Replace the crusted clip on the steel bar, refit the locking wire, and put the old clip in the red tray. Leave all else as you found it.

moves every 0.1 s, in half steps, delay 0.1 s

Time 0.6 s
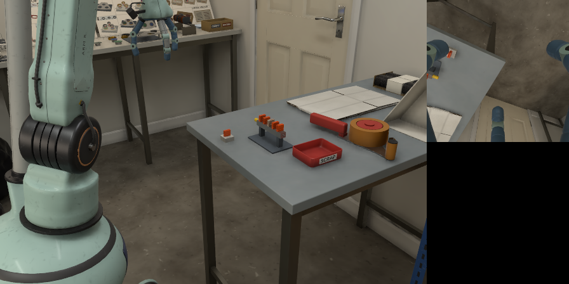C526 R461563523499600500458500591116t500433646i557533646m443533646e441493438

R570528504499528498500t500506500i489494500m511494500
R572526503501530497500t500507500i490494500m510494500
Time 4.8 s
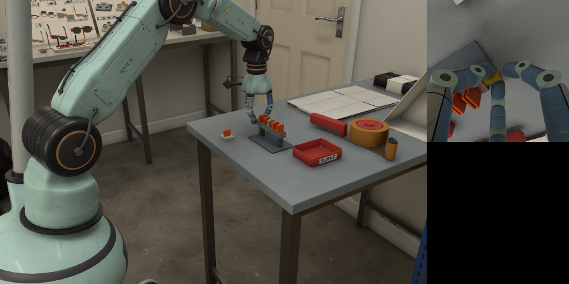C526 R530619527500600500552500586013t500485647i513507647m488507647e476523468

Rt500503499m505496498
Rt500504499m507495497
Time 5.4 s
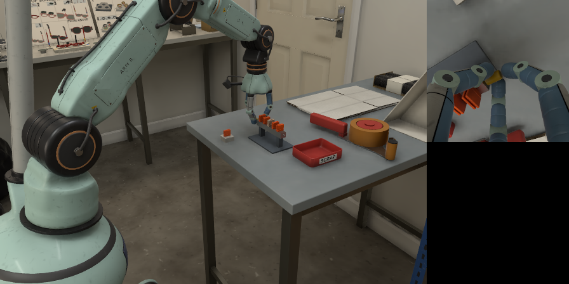C526 R530619527500600500552500586011t500486647i512507646m490507647e476523468

hold
R497500507
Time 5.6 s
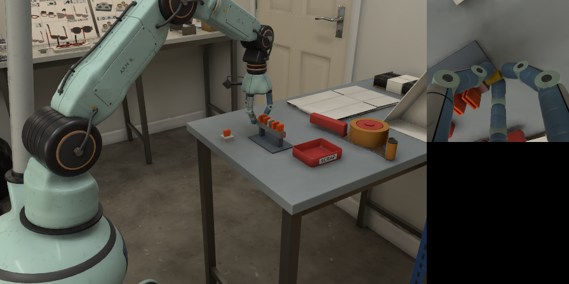C526 R530619527500600500552500586010t500486647i512507646m490507647e476523468

R492500514
R485500526
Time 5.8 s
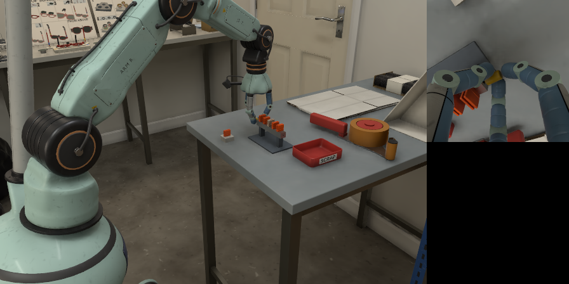C526 R530619528500600500552500586010t500486647i512507646m490507647e476524469

R480500536
R477500542
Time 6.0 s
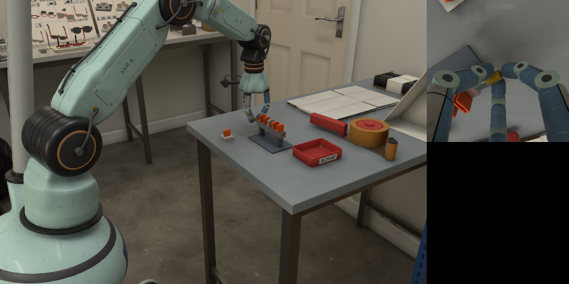C526 R528619531500600500552500586010t500486647i512507646m490507647e475524470

R477500542
R479500541
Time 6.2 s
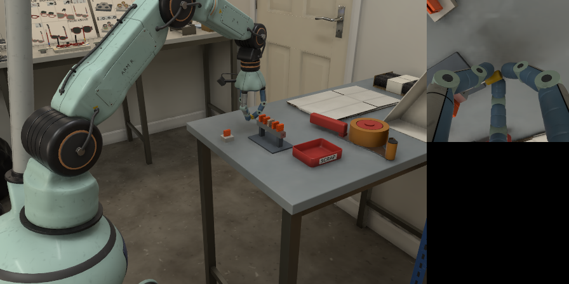C526 R525619536500600500552500586010t500486647i512507646m490507647e475526472

R481500538
R484500531
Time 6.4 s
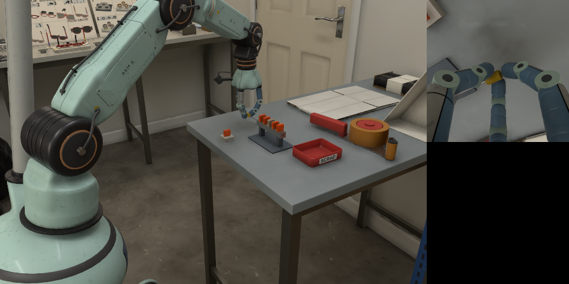C526 R523619541500600500552500586010t500486647i512507646m490507647e474527475

R489500521
hold
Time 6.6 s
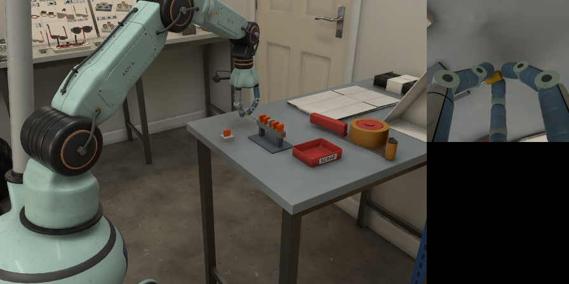C526 R522619544500600500552500586010t500486647i512507646m490507647e473529477

hold
R500500500
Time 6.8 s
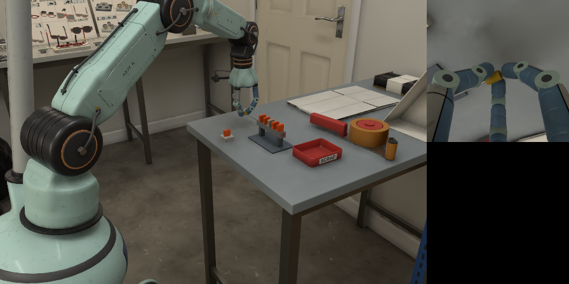C526 R521619544500600500552500586010t500486647i512507646m490507647e473529477

hold
Rt500489500i502501500m498501500
Rt500490497m496502500
Rt500490496m495503500
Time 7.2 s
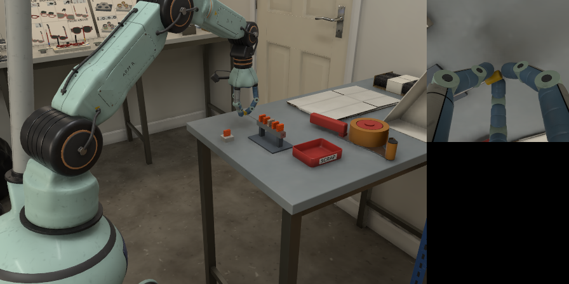C526 R521619544500600500552500586011t500485647i512507646m490507647e473529477

Rt500486498m497502501
Rt500489501m499500500
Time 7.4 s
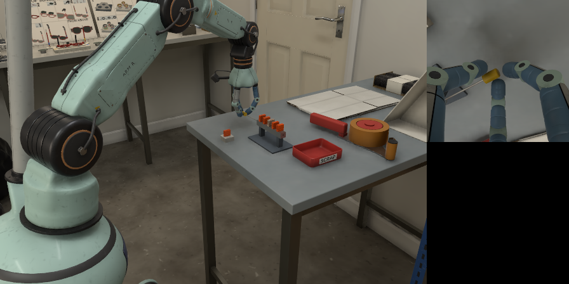C526 R521619544500600500552500586020t500477645i513507646m487508646e473529477

Rt500494502m501499500
Rt500499502
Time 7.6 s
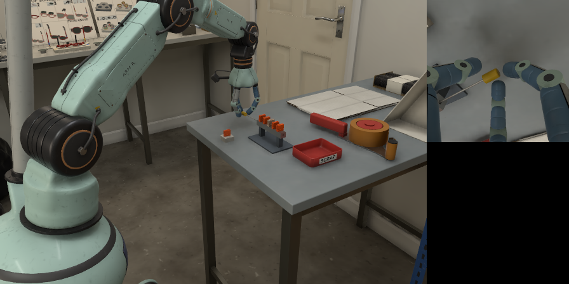C526 R521619544500600500552500586027t500468644i513508646m486509647e473529477

Rt500501501
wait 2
R504490502
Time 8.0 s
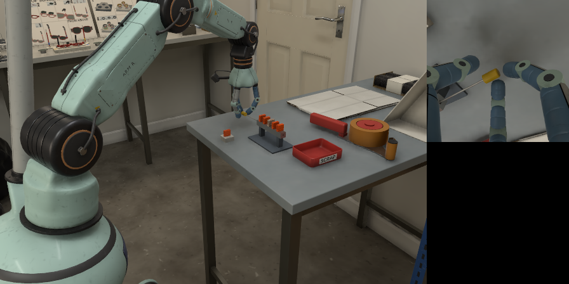C526 R521619544500600500552500586026t500468646i514508646m487508647e473529477

R505478504500502500500
R506464501500508500500
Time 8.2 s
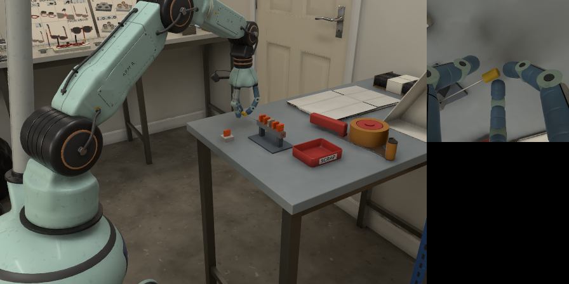C526 R521618544500600500552500586026t500468646i514508646m487508647e473529477

R506452494500516500500
R514454477500522500500
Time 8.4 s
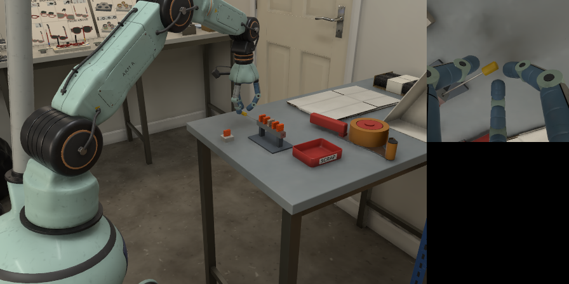C526 R522615545500600500554500584026t500468646i514508646m487508647e473529477

R524464459500524500500
R536484440500526500500
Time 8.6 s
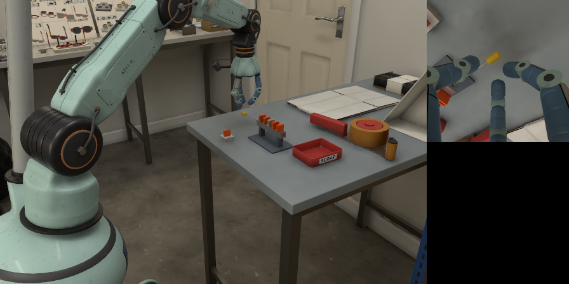C526 R523609542500600500561500579026t500468646i514508646m487508647e473526475

R544496423500530500500
R548502418500530500500
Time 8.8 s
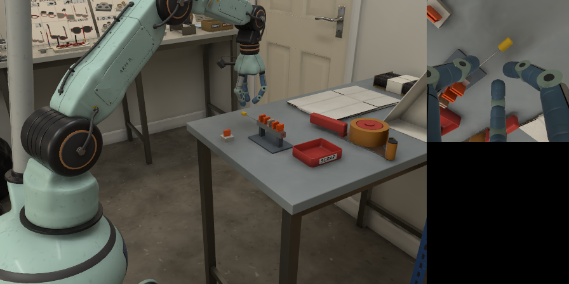C526 R527607536500600500568500573026t500468646i514508646m487508647e473523471

R549504416500530500500
R545504425498528501500
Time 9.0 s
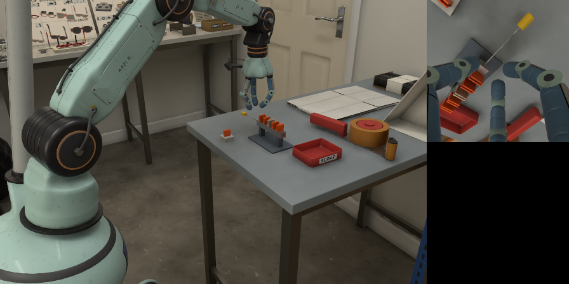C526 R532607527500600501576500565026t500468646i514508646m487508647e475521466

R539502434498524501500
R527502453499516498500
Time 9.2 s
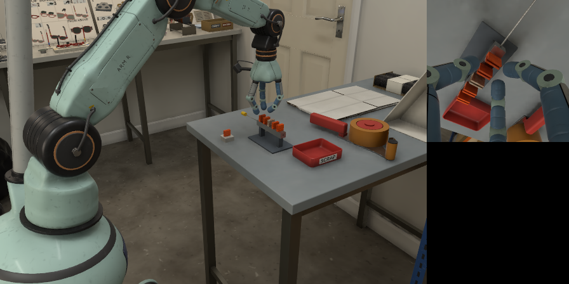C526 R537608519500600501583500556026t500468646i514508646m487508647e476519462

R519502470499510498500
R508500486
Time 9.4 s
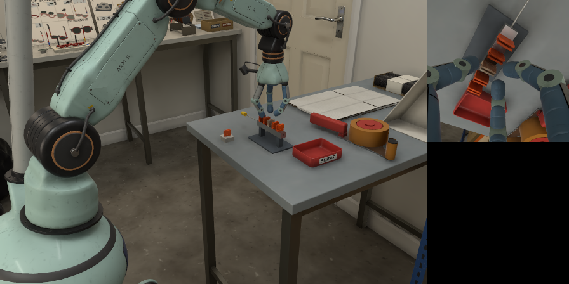C526 R541608513500600501586500550026t500468646i514508646m487508647e477518460

R502500496500502500500
hold
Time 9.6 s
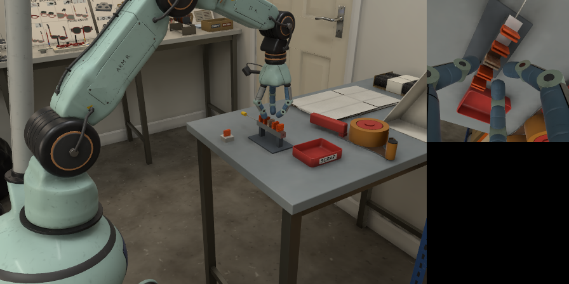C526 R542608511500600500587500549026t500468646i514508646m487508647e478518459

hold
R499508503
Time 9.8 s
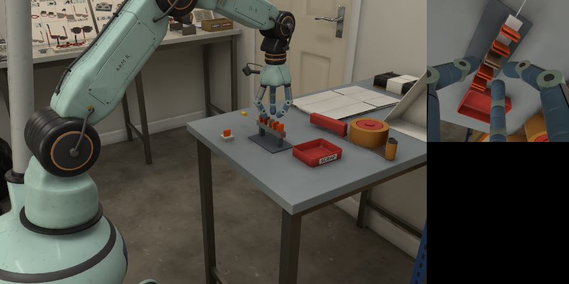C526 R542608511500600500588500548026t500468646i514508646m487508647e478518459

R499516503
R500520500500498500500
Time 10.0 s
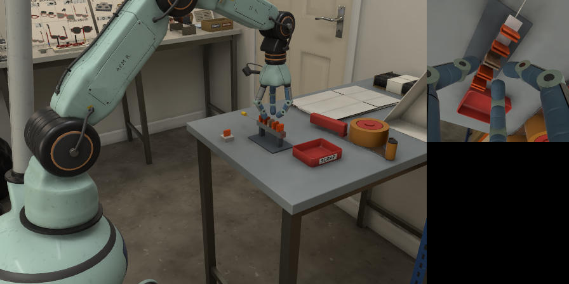C526 R542609511500600500588500548026t500468646i514508646m487508647e478518459

R500522500
R500522500
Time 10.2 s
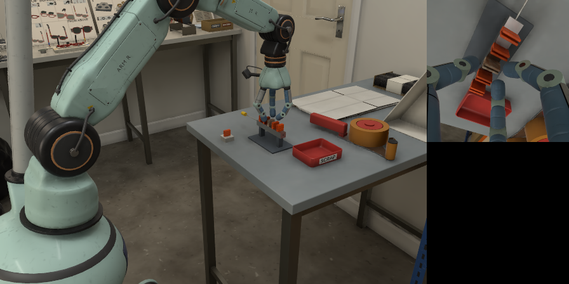C526 R542611512500600500587500549026t500468646i514508646m487508647e478519460

R500518500
hold
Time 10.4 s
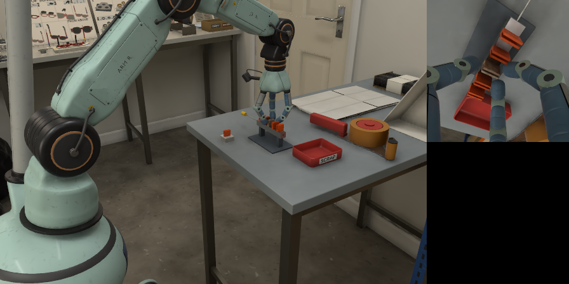C526 R542613512500600500587500549026t500468646i514508646m487508647e479520460

R500502500
hold
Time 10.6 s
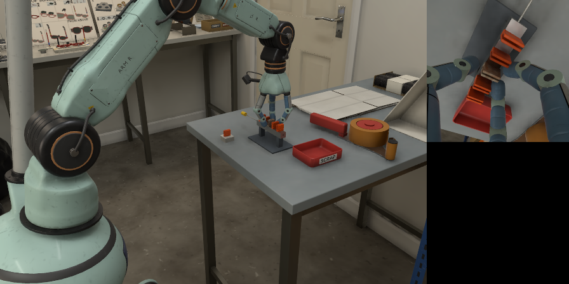C526 R542615512500600500587500549026t500468646i514508646m487508647e479520460

hold
Rt500506500i495497500m505497500
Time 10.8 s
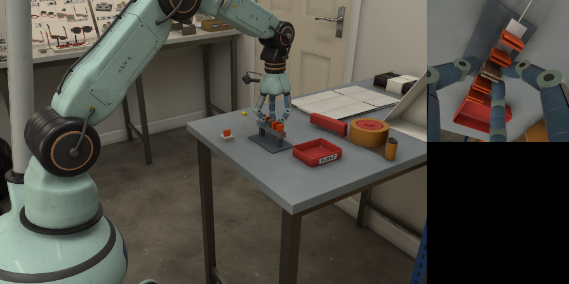C526 R542615512500600500587500549026t500468646i514508646m487508647e479520460

hold
hold
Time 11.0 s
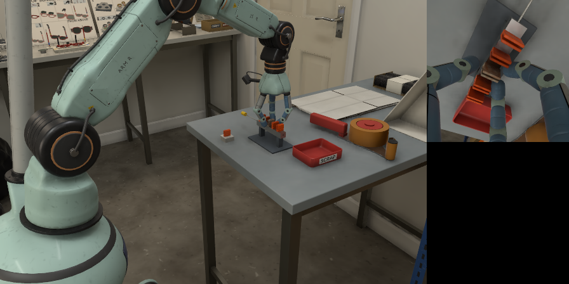C526 R542615512500600500587500549024t500469646i513507647m488508647e479520460

hold
Rt500502500i497499499m502498499
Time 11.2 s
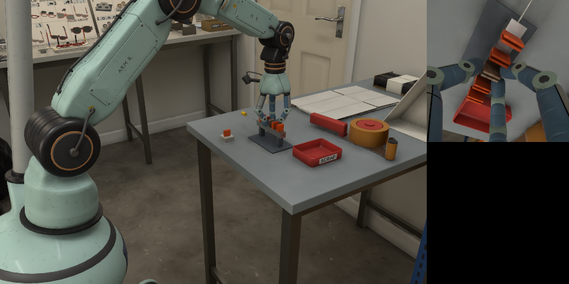C526 R542615512500600500587500549017t500473646i510506647m490506647e479520460

Rt500503500i496498499m503497499
Rt500504500i495498499m504497498
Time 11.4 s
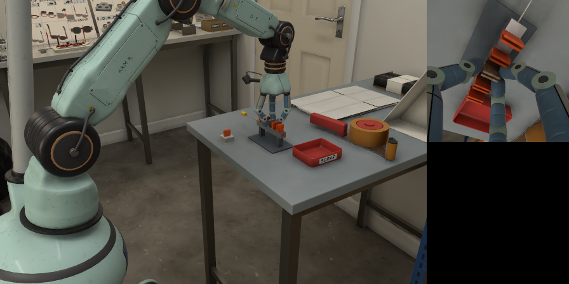C526 R542615512500600500587500549017t500473647i510506647m490506647e479520460

Ri494497499m505496498
Rt500505499i494497498m505496497
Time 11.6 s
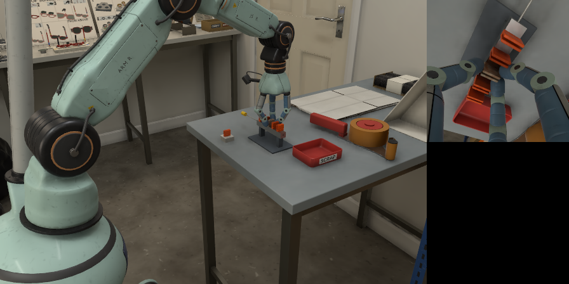C526 R542614512500600500587500549016t500473647i509505647m491505647e479520460

Rt500505498i494496497m506496496
hold
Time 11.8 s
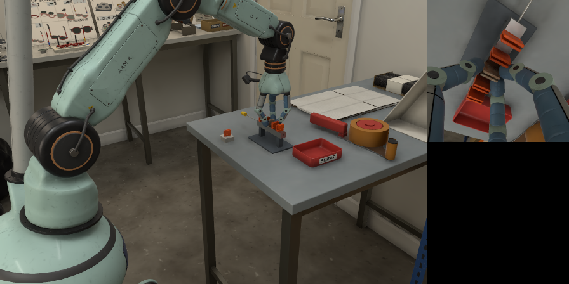C526 R542614512500600500587500549015t500473647i508505648m490505647e479520460

hold
R500490500
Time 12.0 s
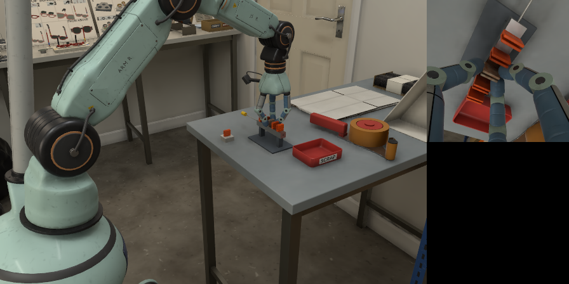C526 R542614512500600500587500549015t500473647i508505648m491505647e479520460

R500478500
R500464500
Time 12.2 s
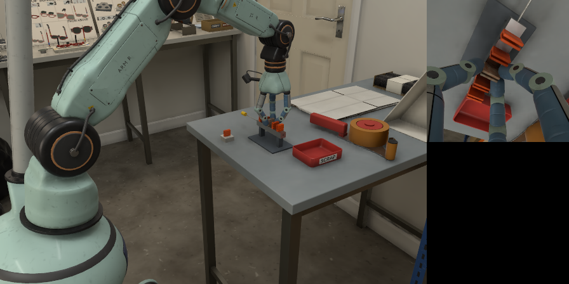C526 R542613512500600501587500549015t500473647i508505648m491505647e479520460

R501454497
R511446491
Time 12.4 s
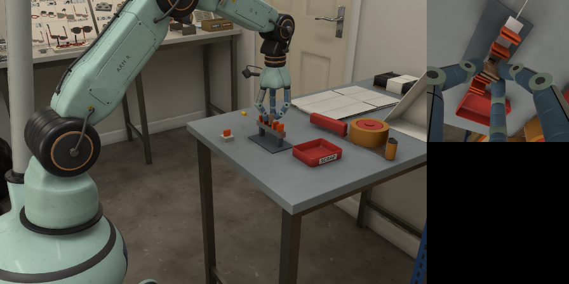C526 R542609511500600501587500549014t500473647i507504647m492506646e478519460

R525448480t500501499i503501499m499498500
R549464461498500501500i507504500m498497501
